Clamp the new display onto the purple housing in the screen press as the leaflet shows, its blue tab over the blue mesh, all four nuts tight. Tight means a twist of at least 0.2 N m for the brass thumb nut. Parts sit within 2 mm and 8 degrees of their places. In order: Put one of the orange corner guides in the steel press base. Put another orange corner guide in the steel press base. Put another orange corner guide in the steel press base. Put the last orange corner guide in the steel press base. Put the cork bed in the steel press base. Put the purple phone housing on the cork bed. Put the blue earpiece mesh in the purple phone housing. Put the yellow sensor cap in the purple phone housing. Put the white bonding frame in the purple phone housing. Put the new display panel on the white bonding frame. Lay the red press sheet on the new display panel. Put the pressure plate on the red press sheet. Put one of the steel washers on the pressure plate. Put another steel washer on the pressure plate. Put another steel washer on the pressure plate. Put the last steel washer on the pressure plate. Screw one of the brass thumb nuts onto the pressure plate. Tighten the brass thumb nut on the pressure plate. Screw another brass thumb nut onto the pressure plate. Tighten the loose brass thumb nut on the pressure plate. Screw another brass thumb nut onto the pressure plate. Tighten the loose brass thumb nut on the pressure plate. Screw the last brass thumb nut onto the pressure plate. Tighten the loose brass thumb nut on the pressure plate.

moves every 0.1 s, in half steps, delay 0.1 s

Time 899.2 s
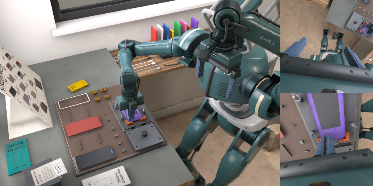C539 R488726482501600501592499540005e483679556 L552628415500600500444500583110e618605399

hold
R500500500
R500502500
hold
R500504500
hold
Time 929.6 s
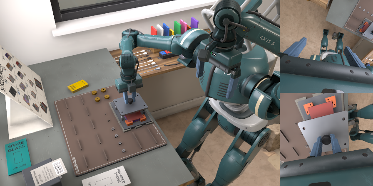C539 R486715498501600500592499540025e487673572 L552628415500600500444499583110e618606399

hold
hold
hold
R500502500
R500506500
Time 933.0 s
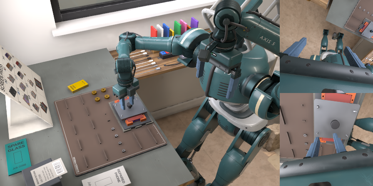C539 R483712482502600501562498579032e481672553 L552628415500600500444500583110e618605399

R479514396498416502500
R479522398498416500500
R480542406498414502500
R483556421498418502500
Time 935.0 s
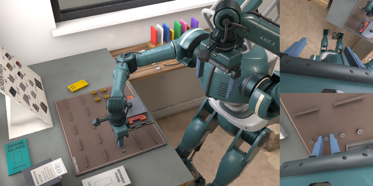C539 R477732450500600501460499592020e483678525 L552628415500600500444499583110e618605399

hold
R500500500
hold
R500498500
R500480502
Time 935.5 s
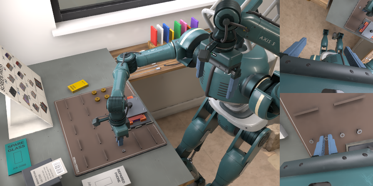C539 R477731450500600501460499592011e483678525 L552628415500600500444499583110e618605399

R501460508
R502444532
R502438560
R502452584
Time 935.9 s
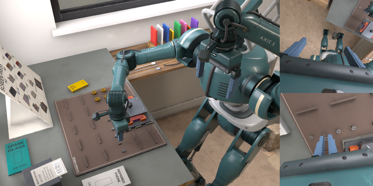C539 R477722455500600501460499592011e481674532 L552628415500600500444499583110e618605399

R504474596
R503492602
R503504598
R501518568
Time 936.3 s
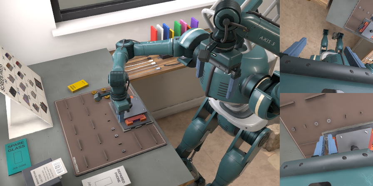C539 R477717476500600501460499592011e482673553 L552628415500600500444499583110e618605399

R502526536
R501520514
hold
hold
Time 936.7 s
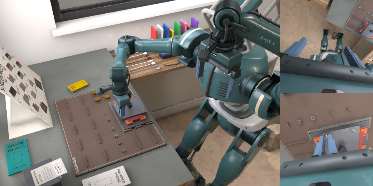C539 R477721483500600501460499592011e483674558 L552628415500600500444499583110e618605399

hold
R500502498
R500506498
R500510500
R500510500
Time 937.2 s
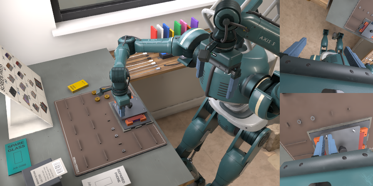C539 R477722483501600501460499592011e483675558 L552628415500600500444499583110e618605399

R498510500
R498510500
R500506500
hold
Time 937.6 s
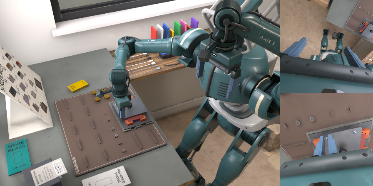C539 R477724483501600501460499592011e483676558 L552628415500600500444499583110e618605399

R500502500
hold
hold
R500500500500500498509
hold
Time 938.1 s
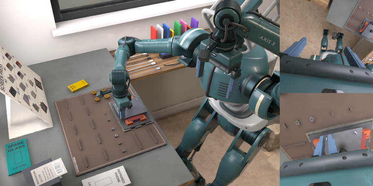C539 R477724483501600501460500592018e483676558 L552628415500600500444499583110e618605399

hold
hold
R500496500
R500482500
R496464494
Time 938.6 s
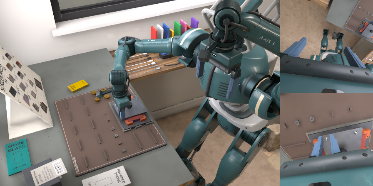C539 R477723483501600501460500592020e483675558 L552628415500600500444499583110e618605399

R478460472
R461470451
R456510445
R463550453
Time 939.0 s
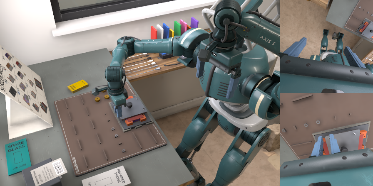C539 R472716476501600501460500592020e481673548 L552628415500600500444500583110e618605399

R478560472
R491546491498500502500
R498524500
R500508500
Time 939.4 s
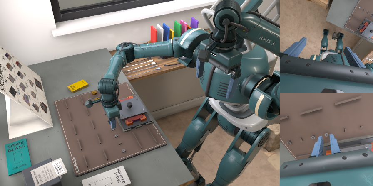C539 R468727471501600501460500592020e481677545 L552628415500600500444500583110e618605399

hold
hold
R500508500
R500516500
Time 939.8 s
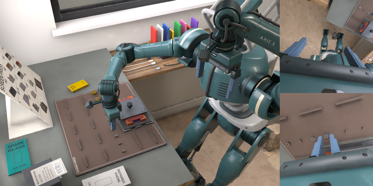C539 R468728471501600500460500592020e481677545 L552628415500600500444499583110e618605399

R500520500
R500518500
hold
hold
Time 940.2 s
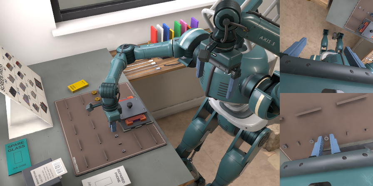C539 R468732471501600500460500592020e481679545 L552628415500600500444499583110e618605399

R500500500
hold
R500500500500500500489
hold
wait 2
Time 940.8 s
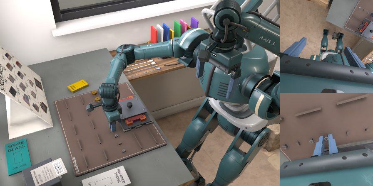C539 R468732471501600500460500592012e482679545 L552628415500600500444499583110e618605399

R500498500
R502482502
R502462506e497476508
R502444528
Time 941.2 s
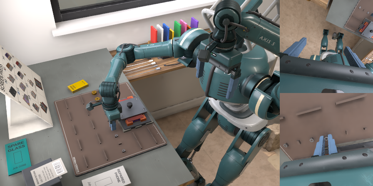C539 R468727471501600500460500592011e481676545 L552628415500600500444500583110e618605399

R504438554
R505454578
R506474591
R506492597
